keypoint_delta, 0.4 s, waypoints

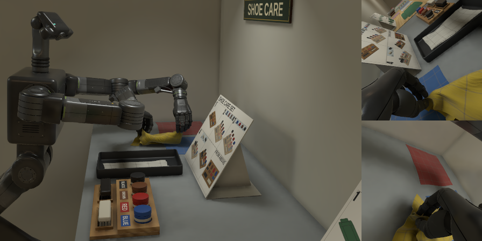R -183 549 1865, 2 100 2, 59 -3 80, 0, tips 15 43 123, 21 58 125, 4 55 125, -13 51 121, -28 54 110. L -7 523 1829, 0 100 -2, -14 2 99, 1, tips 15 -40 124, 21 -55 125, 4 -57 126, -12 -51 122, -28 -53 109. Base. Camera 602, 0 25 97, 100 0 0

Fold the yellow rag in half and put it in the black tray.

R498494497501500500500500501t500499500i500497499m500500500r500500500l500499500 L498493499501499496500500505t500499499i500502500m500500500r500500500l500500500 B500500500
